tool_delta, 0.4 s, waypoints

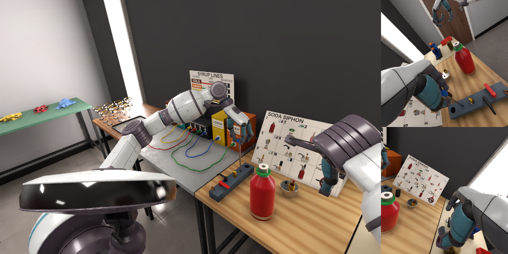R 345 422 445, 6 99 14, 74 -13 65, 33, tips 24 22 137, 24 95 139, 9 54 93. L 177 503 857, 3 100 -2, -72 3 70, 20, tips 22 -35 153, 30 -73 155, 6 -76 154. Base. Camera 1577, -5 43 90, 99 11 0

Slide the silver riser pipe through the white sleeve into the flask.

R500500500500500500501t500500500i500499500m500500500 L500500501500500500481t501490498i500504498m500502499 B500500500
